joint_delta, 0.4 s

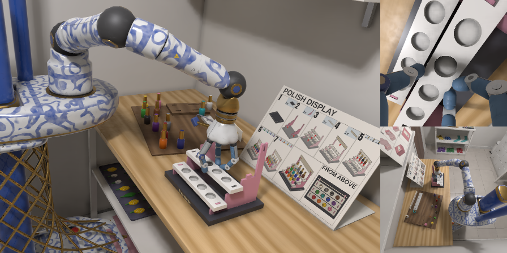R joints -92 -70 -122 81 -63 67 -18, 358 -448 90, -6 1 -100, 100 -1 -6, 33, tips 0 -36 147, 10 16 141, -10 16 141. Torso joints 589. Base. Camera -201 -1143 626, 50 76 -42, 86 -51 10

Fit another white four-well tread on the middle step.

R495492496492499502497485t500517494i501493498m500493498 B500500500
